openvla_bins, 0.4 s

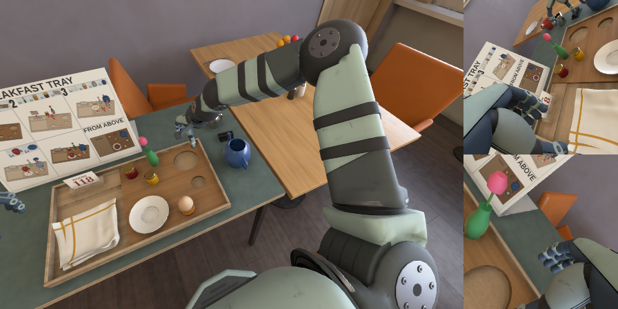R -153 -56 662, -10 66 75, -64 -62 45, 71, tips 12 -2 105, 18 81 105, 3 81 105, -11 82 102. L -451 136 394, 3 60 80, -18 79 -59, 44, tips 13 -11 104, 18 -67 106, 4 -68 106, -10 -68 102. Base. Head -26 53. Camera 603, 0 -60 -80

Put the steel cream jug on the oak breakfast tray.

158 76 167 144 105 96 224 128 128 128 128 128 128 128 128 128 128 128 128 118 134 127 129 131 137 139 128 128 128 128 128 128 128 128 128 128 128 128 128 128 128 128 128
